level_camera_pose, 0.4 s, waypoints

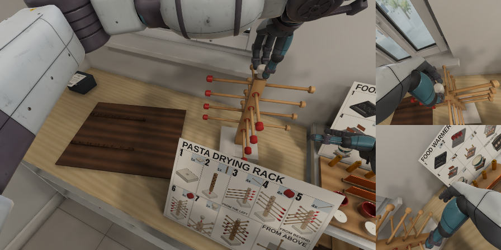R 425 448 359, -65 38 66, 75 46 48, 119, tips 22 -13 152, 30 130 154, 6 130 155. L 224 287 488, 3 100 1, 9 0 -100, 28, tips 21 -34 153, 34 -82 155, 9 -84 154. Base. Head 17 48. Camera 686, 0 74 67, 100 0 0
R606612340435538566575546548119t500500500i500500500m500500500 L556572372503600501509500400028t500500500i500500500m500500500 B500500500 E500500

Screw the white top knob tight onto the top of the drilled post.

R606612340435538566575546548118 L557572372500600502555501416011t501491498i499504499m499505499
